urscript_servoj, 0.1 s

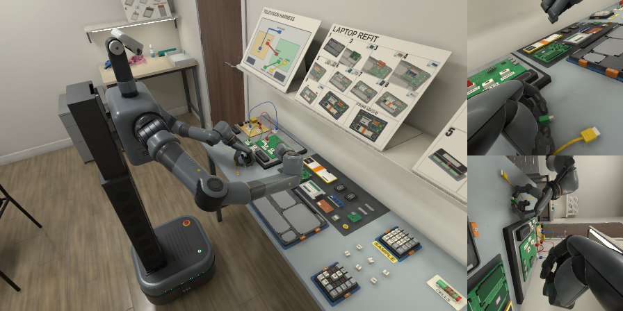R joints 19 70 -33 80 -34 53 33, 604 -300 116, 71 30 -64, -24 95 19, 0, tips 13 47 105, 24 46 107, 6 44 75, -13 40 67. L joints 26 15 -58 103 15 -65 60, 467 -141 -1, -17 -33 -93, -94 33 6, 8, tips 17 -29 107, 25 -64 109, 6 -44 75, -13 -40 66. Torso joints 630. Base. Camera -11 -1042 877, 33 71 -62, 89 -46 -6
servoj([0.3327, 1.2223, -0.5686, 1.3914, -0.5862, 0.9298, 0.5701]) # right
rq_move(255) # right
set_thumb([0.013, 0.047, 0.105]) # right
set_index([0.024, 0.046, 0.107]) # right
set_middle([0.006, 0.044, 0.075]) # right
set_ring([-0.013, 0.040, 0.067]) # right
servoj([0.4549, 0.2587, -1.0206, 1.7970, 0.2625, -1.1344, 1.0424]) # left
rq_move(234) # left
set_thumb([0.017, -0.029, 0.107]) # left
set_index([0.025, -0.064, 0.109]) # left
set_middle([0.006, -0.044, 0.075]) # left
set_ring([-0.013, -0.040, 0.066]) # left
set_torso([0.630])
set_base([0.000, 0.000, 0.0000])

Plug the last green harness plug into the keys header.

set_thumb([0.017, 0.042, 0.107]) # right
set_index([0.024, 0.050, 0.108]) # right
set_middle([0.006, 0.044, 0.074]) # right
servoj([0.4546, 0.2590, -1.0203, 1.7968, 0.2630, -1.1332, 1.0420]) # left
rq_move(237) # left
set_thumb([0.017, -0.031, 0.107]) # left
set_index([0.025, -0.062, 0.109]) # left
set_ring([-0.013, -0.040, 0.067]) # left
set_base([0.000, 0.000, -0.0002])
